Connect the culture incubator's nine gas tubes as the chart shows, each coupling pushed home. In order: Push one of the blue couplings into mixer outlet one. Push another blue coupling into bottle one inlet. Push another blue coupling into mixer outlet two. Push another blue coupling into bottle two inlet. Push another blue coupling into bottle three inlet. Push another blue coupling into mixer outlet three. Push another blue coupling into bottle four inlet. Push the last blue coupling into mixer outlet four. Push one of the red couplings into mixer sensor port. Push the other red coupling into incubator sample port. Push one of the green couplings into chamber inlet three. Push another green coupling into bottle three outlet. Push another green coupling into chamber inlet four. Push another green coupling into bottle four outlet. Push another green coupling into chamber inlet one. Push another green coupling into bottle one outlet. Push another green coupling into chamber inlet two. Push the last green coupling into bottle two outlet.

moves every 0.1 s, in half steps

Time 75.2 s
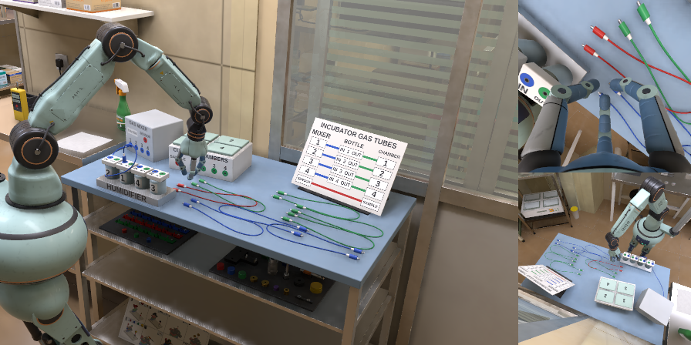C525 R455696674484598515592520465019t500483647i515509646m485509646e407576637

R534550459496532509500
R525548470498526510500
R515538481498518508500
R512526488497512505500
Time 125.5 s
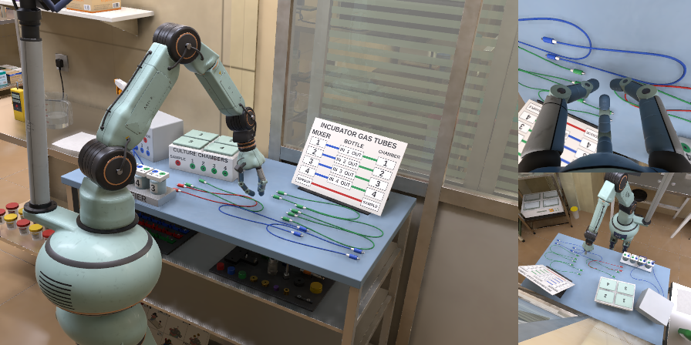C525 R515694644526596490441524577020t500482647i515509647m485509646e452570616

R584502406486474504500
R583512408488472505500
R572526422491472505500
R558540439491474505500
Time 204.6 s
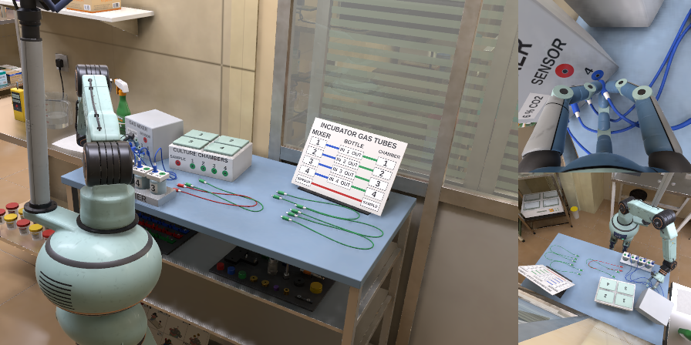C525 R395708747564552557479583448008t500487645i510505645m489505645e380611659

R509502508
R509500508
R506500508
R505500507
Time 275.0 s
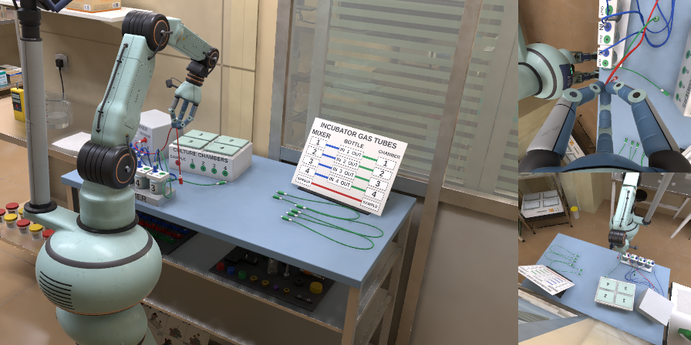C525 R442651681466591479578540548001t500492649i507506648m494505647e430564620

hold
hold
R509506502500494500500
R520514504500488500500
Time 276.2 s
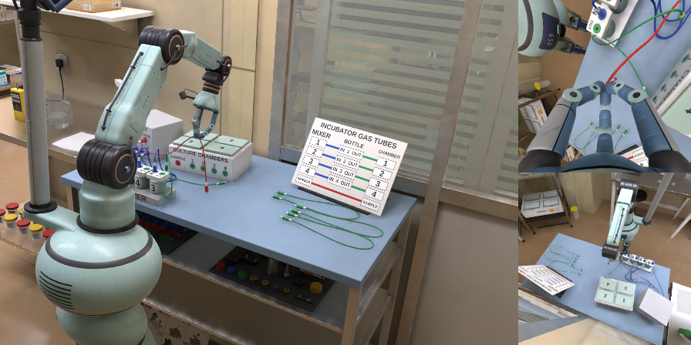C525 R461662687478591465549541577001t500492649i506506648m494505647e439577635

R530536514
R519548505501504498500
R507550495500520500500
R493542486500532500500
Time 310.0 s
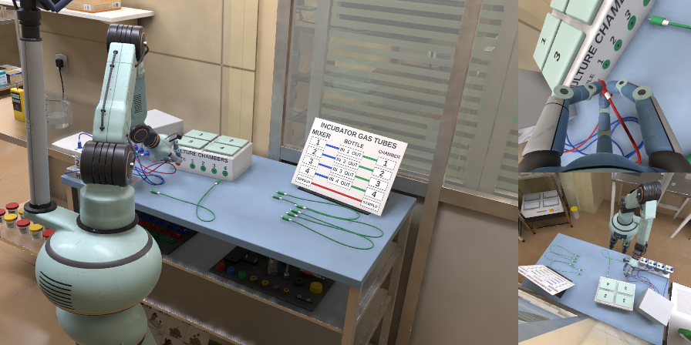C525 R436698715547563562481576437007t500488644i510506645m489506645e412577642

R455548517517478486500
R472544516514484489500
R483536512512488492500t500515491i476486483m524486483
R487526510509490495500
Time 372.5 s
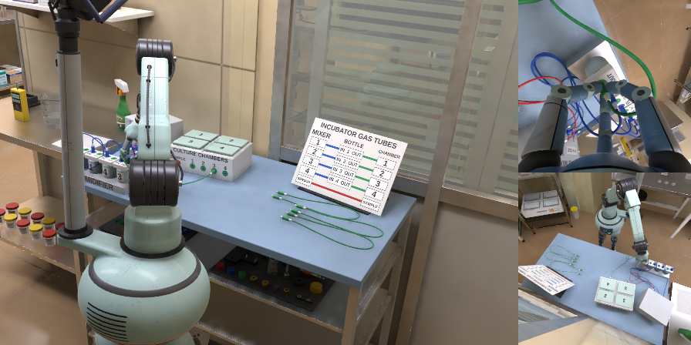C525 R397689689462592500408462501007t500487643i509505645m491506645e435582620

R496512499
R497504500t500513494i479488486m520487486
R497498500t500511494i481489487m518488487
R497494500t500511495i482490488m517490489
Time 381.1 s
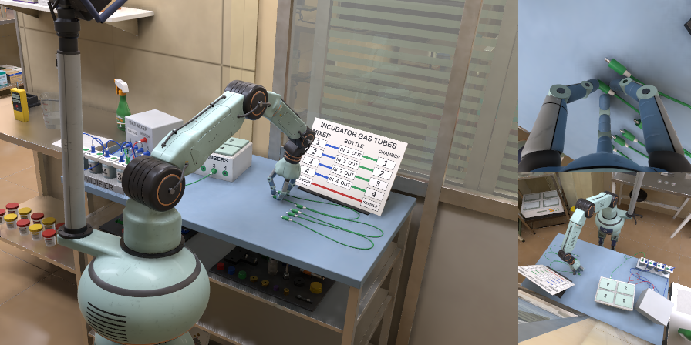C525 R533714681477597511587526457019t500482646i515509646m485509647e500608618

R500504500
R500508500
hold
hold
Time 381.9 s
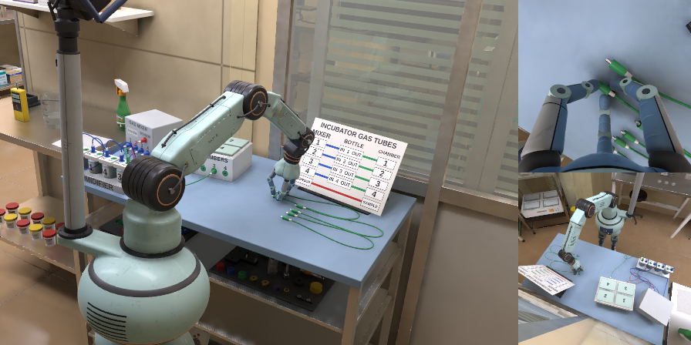C525 R533714681477597511587526457019t500483646i515509646m485509647e499608618

Rt500498502
hold
Rt500497501
hold
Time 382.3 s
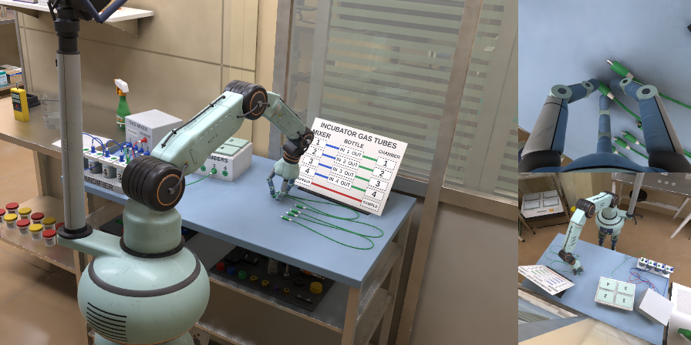C525 R532714681477597511587526457020t500482647i515509646m484509647e499608618

hold
hold
hold
Rt500501500i496497500m504497500
Rt500502499
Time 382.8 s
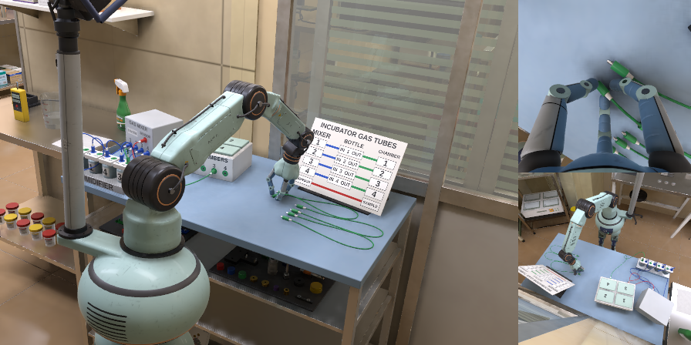C525 R532714681477597511587526457019t500481647i514508647m486508647e499608618

Ri496497500m505497500
Ri495497500m501500500
Rt500501500m500500499
Rt500503499i497498498m505497497
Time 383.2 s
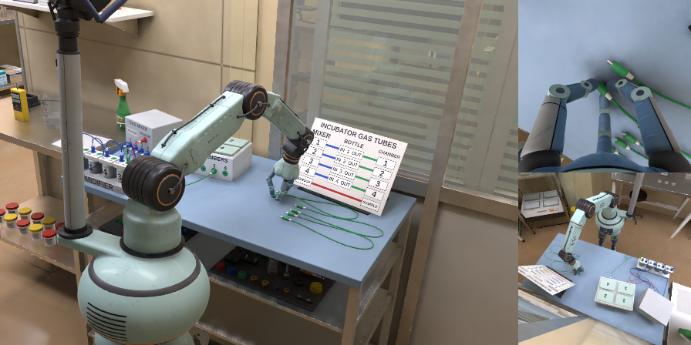C525 R532714681477597511587526457015t500481647i510506647m486508647e499608618

Rt500506498i494496496m510494495
Ri494497496
R500502500t500507498i493497496m510495496
R500494500t500508497i491496495m510494495
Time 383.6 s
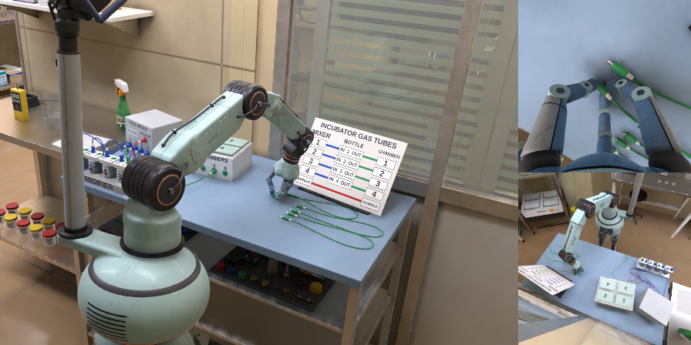C525 R532714681477597511586526457013t500482647i511505646m488507647e499608618

R500482500i490496494m511493494
R500468500t500508496i489495494m511493494
R500466500t500507497i488495494m513493493
R500478500t500508496i487495493m514493492
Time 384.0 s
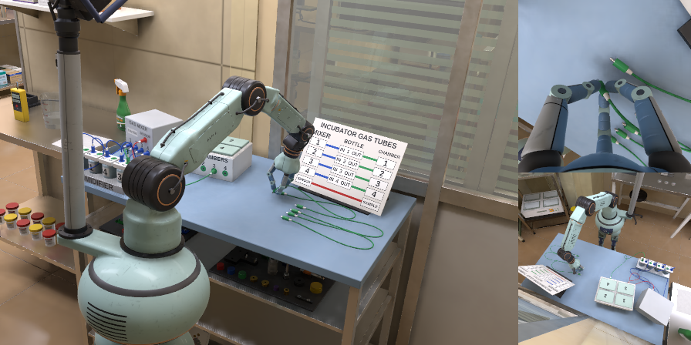C525 R532708681477597511587525457010t500485646i510504646m489506646e498605617

Ri486495492m515492491
Rt500509495i485495491m516492490
Rt500510495i484494491m517491490
R500498500501502499500i483494490m518491489
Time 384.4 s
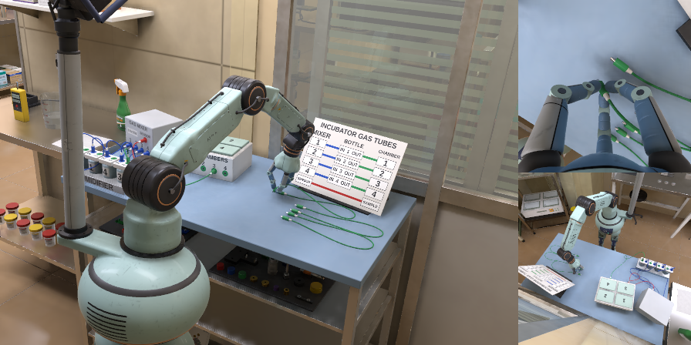C525 R532708681477597511587525457009t500485645i509504645m489506646e498605617

R499494501503508497500t500511494i482493489m519490488
R499486504504514496500t500512494i481493488m520490487
R496480507506520494500t500513494i480492488m521489487
R493476507507526493500i479492487m522489486
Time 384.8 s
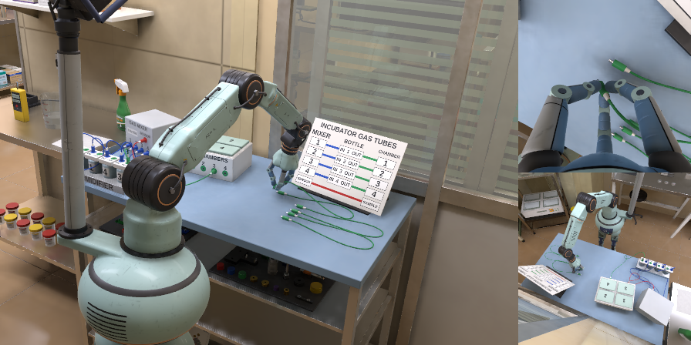C525 R532705682482597517582524447008t500486645i509504645m489506646e496600615

R487468510510532493500t500514493i478492486m523488485
R480464511511536491500t500514492i477491485m524488484
R470466513514538491500t500515492i476491484m524487483
R455470517516540493500t500516491i475490483m525487482
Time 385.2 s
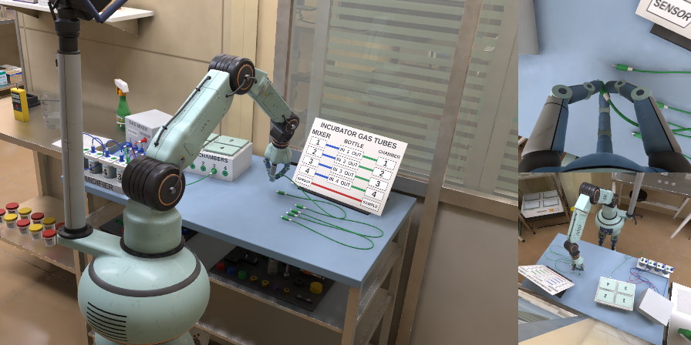C525 R527697686495595530566526429008t500486645i509504645m490506646e489588611

R435478520514540494500i475490482m526486481
R421486523516538496500
R410492526520536497500
R403496525521536498500
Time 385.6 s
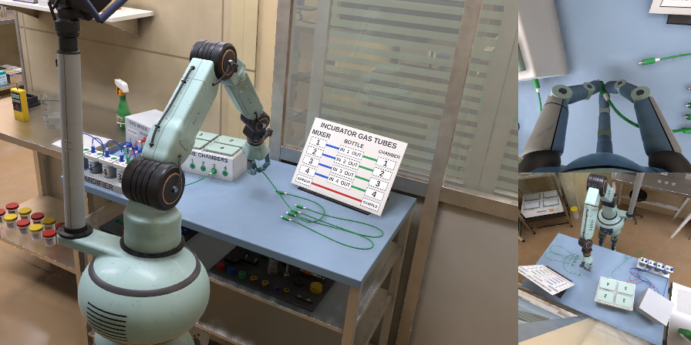C525 R509694691507590542544535417008t500486645i509504645m490506646e477579610

R400498522521534498500
R398504520524534498500
R405510519527532501500
R415516517530530501500i474491482
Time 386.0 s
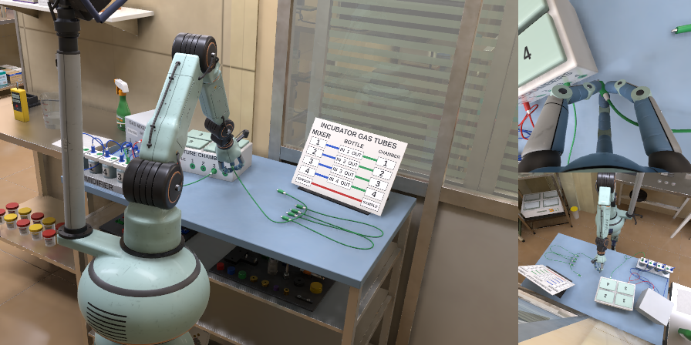C525 R489696696520581555523551417008t500486645i509504645m489506646e464575611

R431524516533528501500
R446532512533528501500
R463536509531528500500
R476534507531524500500
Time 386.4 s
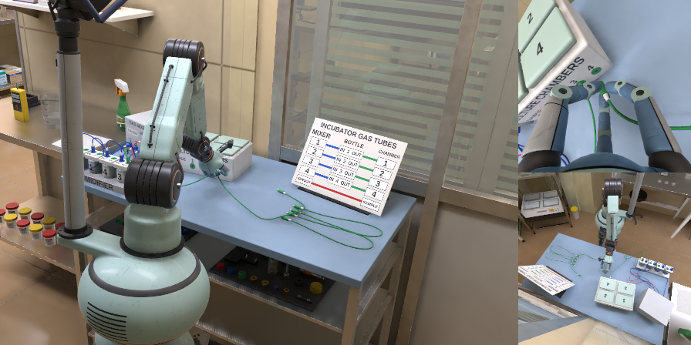C525 R479702698532567567506569428008t500486645i509504645m489506646e456581619

R486530506530520498500
R493526504525516500500i474491482m527487481
R499518504520512500500
R499514504517510500500
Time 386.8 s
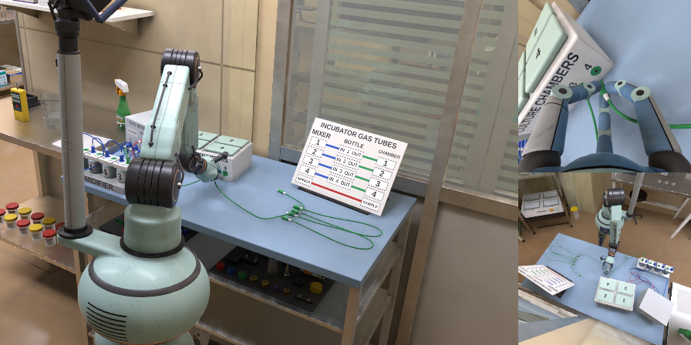C525 R477706700540554574498581441008t500486645i509505645m490506646e453589626

R499510501513506499500
R499506501507504499500
R500504500503502500500
hold
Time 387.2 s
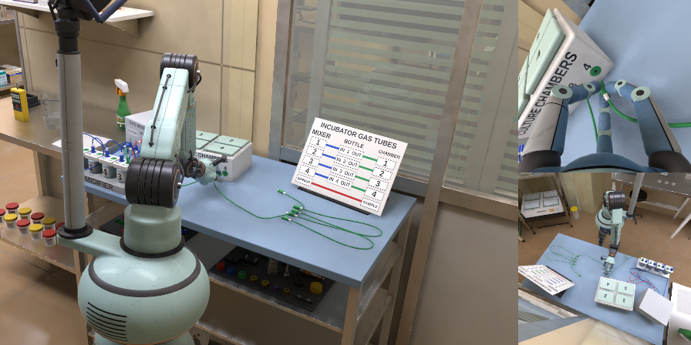C525 R477708700542551575497584445008t500486645i509505645m490506646e451593629

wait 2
R501500501i474492482m528487480
R503500506
R506502508
R506504508
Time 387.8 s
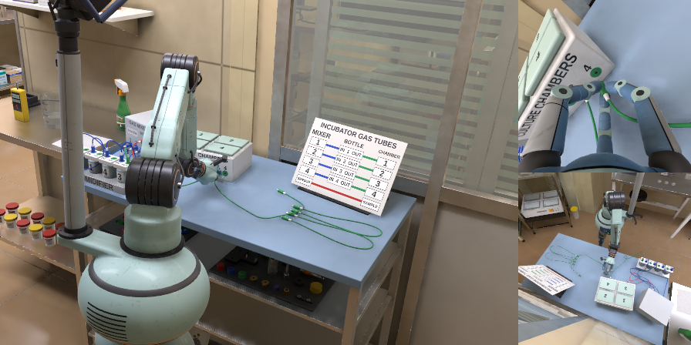C525 R478708701542551575497584445008t500486645i509505645m490506646e452593629

R506504508
R506504511
R506504511
R504504510
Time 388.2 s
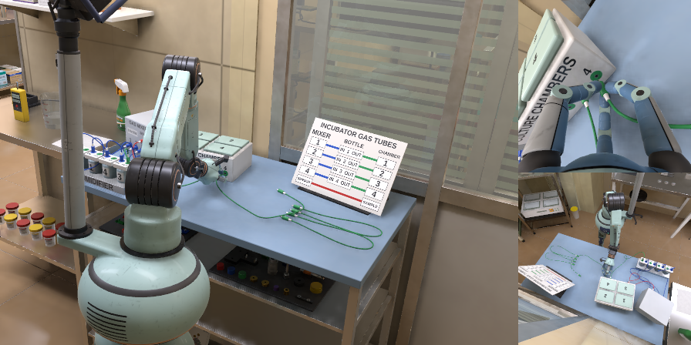C525 R479709703542551575497584445008t500486645i509505645m490506646e453595630

R503502508
R504500510
R504500510t500514492i473492482
R504500507
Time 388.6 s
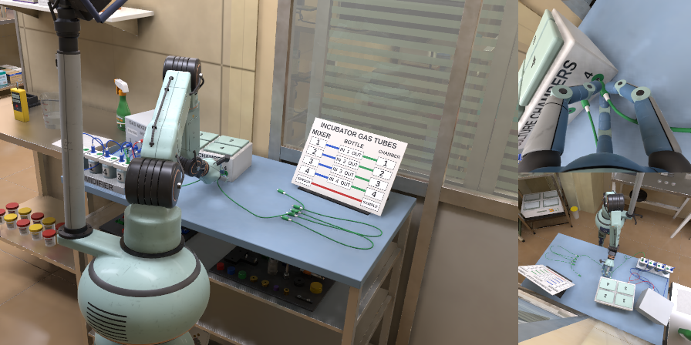C525 R480709705542551575497584445008t500486645i509505645m490506646e453595630

R504500507
R503502508
R503502508
R504504507
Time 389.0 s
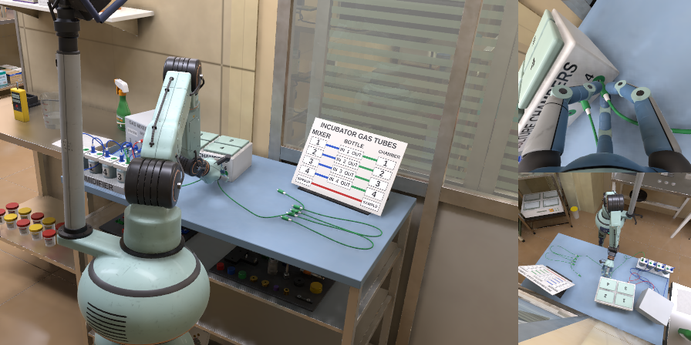C525 R480709706542551575497584445007t500487644i508506645m490507646e454596630

R506504508
R506506511
R507506513t500512494m527486480
R509506514
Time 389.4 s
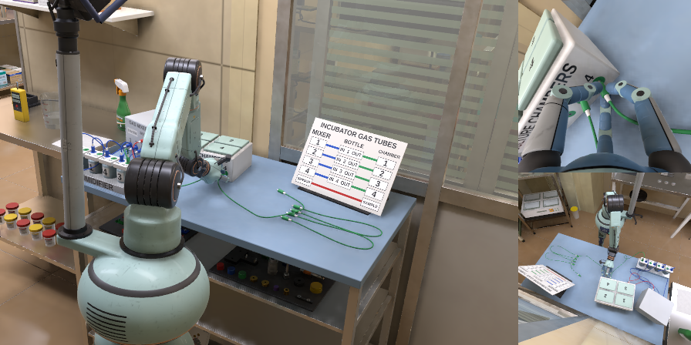C525 R481710707542551575497584445007t500488643i508507645m490508646e454597631

R509506514
R509506517
R510506518t500510495i475490482
R511506520t500513493i478484482m526483480
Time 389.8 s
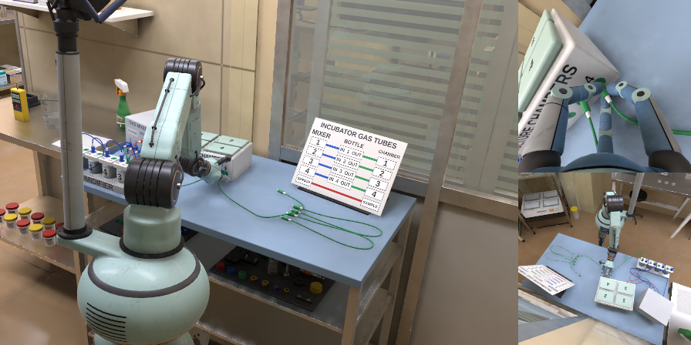C525 R481710708542551575497584445007t500489643i507508645m489509647e454597631

R511506523
hold
hold
R504506510t500512494i479486484m524484482
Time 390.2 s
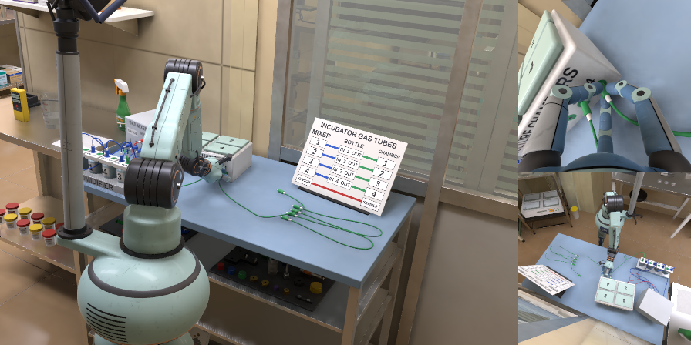C525 R482710708542551575497584445007t500489643i508506645m490508646e454597631

R503504503t500510495i481487486m522485484
R500504497t500509496i483488488m521486486
R497502494t500509496i484490489m520488487
Rt500509496i485491490m519489488
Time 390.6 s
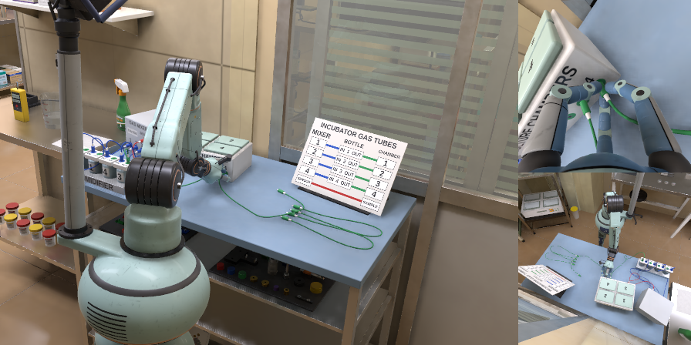C525 R481710708542550575497584446008t500487644i508505645m489507646e454597631

R500502497i485492491m518490489
Ri485493491
Rm517491489
Rt500507497i489495494m513493493
R500502500t500502499i496498498m505498498
R501502501t500499500i501500500m499501500
Rt500497500i503502500m497502500
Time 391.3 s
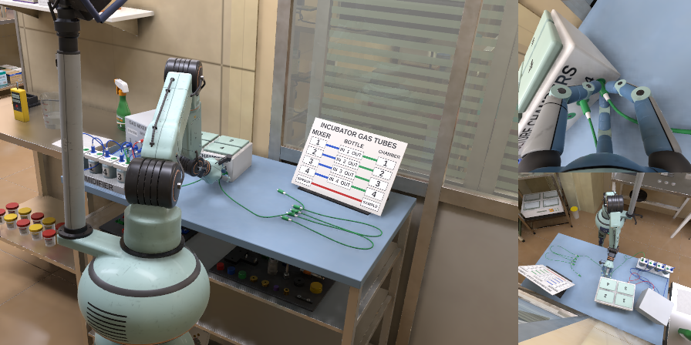C525 R481710708542550575497584446010t500485644i509505646m488507647e454597631

Rt500495500i504502499m496502499
R500500500t500492501i509505500m493504499
R499500499t500491502i507505501m495503500
R497498494
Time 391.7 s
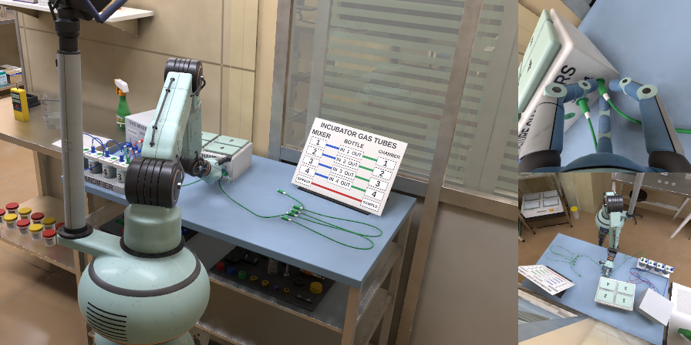C525 R481710707542551575497584445023t500480644i516509646m482510646e454597631

R496496490t500493503
R493492487
R490486485t500500501
R489476486t500504500i501500500
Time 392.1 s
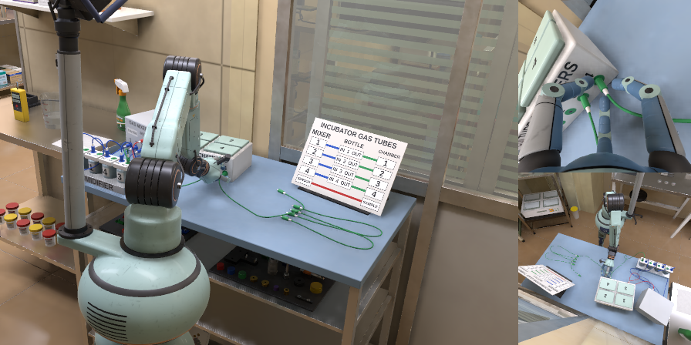C525 R480708705542551575497584445030t500473647i518511646m482511647e453594630

R487470487499498499500t500505499
R493468487492496500500
R498470484482492502500
R507468484475488503500
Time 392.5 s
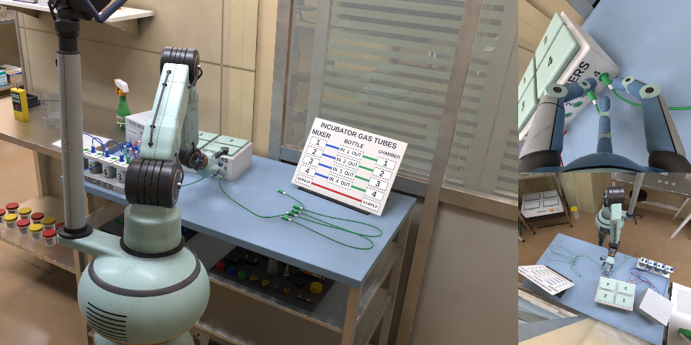C525 R478702702540555573499580440027t500478646i519511646m481511647e453586624

R514464480470484504500
R528466477466480503500
R542472474463474503500
R559482477463470503500
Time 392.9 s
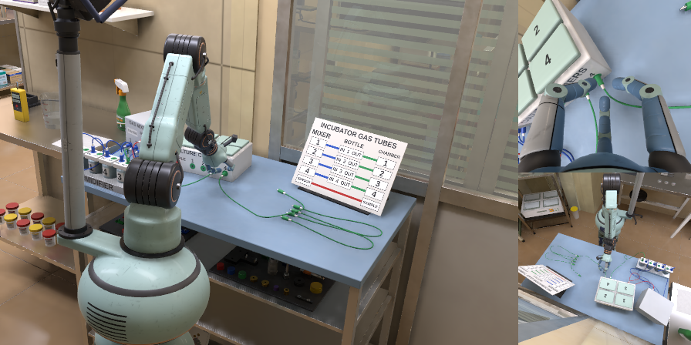C525 R484695696528573563508563423027t500478646i519511646m481511647e458576613

R573488483465470502500
R582494488465466502500
R582498491469462503500
R586500490472460506500
